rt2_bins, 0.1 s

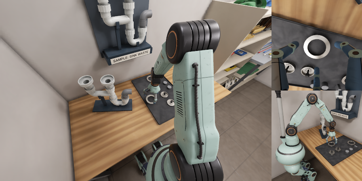R 391 -166 58, -1 1 -100, 95 -30 -1, 108, tips 0 -62 146, 54 31 146, -54 31 147. Base. Camera 41 174 708, 56 -30 -78, -47 -88 0

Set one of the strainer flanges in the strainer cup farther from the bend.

0 128 128 121 128 128 128 60 128 128 128 128 128 128 128 128 128 128 128 128
